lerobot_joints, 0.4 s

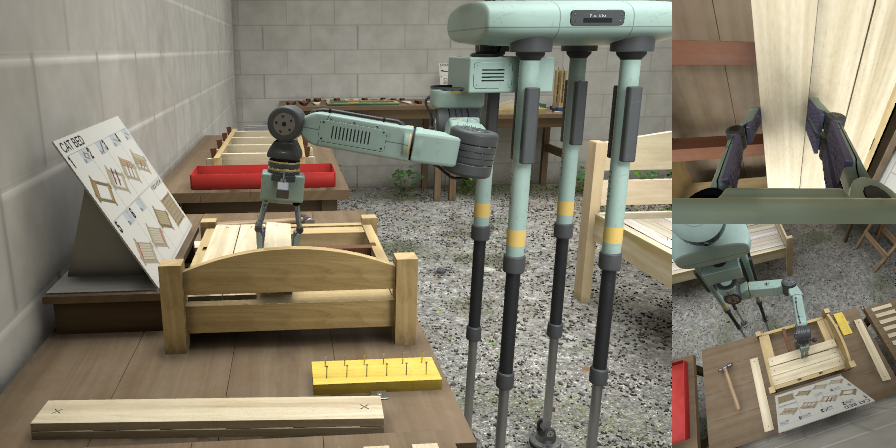R joints -86 89 81 97 -88 -94 79, 670 327 106, 10 2 -99, 99 0 10, 56. Torso joints 595. Base. Camera 647 1587 489, -7 -96 -26, -100 8 -1
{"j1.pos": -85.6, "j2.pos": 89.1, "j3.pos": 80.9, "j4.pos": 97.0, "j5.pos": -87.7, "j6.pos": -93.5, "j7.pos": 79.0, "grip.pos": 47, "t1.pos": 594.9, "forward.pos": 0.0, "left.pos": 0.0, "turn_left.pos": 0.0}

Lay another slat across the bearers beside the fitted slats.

{"j1.pos": -85.4, "j2.pos": 89.0, "j3.pos": 80.9, "j4.pos": 97.7, "j5.pos": -87.6, "j6.pos": -93.6, "j7.pos": 78.2, "grip.pos": 37, "t1.pos": 594.9, "forward.pos": 0.0, "left.pos": -0.1, "turn_left.pos": 0.0}
